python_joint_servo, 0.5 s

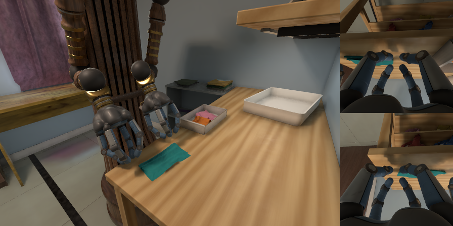R joints 9 -32 7 131 12 -67 -61, 435 -322 845, 55 0 -84, 59 71 39, 32, tips 0 -26 179, 26 0 179, 0 26 179, -26 0 179. L joints 19 -14 -68 111 -34 -82 -2, 435 -123 845, 51 0 -86, -60 71 -37, 32, tips 0 26 179, 26 0 179, 0 -26 179, -25 0 179. Torso joints 481. Base. Camera 825 -540 1178, -62 68 -40, 75 66 -4
right.servo_j([0.158, -0.560, 0.124, 2.285, 0.212, -1.165, -1.057])
right.gripper.move(0.032)
right.move_thumb(0.000, -0.026, 0.179)
right.move_index(0.026, 0.000, 0.179)
right.move_middle(0.000, 0.026, 0.179)
right.move_ring(-0.026, 0.000, 0.179)
left.servo_j([0.330, -0.240, -1.185, 1.930, -0.602, -1.435, -0.026])
left.gripper.move(0.032)
left.move_thumb(0.000, 0.026, 0.179)
left.move_index(0.026, 0.000, 0.179)
left.move_middle(0.000, -0.026, 0.179)
left.move_ring(-0.025, 0.000, 0.179)
torso.move(0.481)
base.move(0.000, 0.000, 0.000)

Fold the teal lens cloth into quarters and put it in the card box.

right.servo_j([0.156, -0.566, 0.133, 2.328, 0.211, -1.211, -1.052])
left.servo_j([0.324, -0.250, -1.183, 1.973, -0.601, -1.474, -0.047])
left.move_ring(-0.026, 0.000, 0.179)
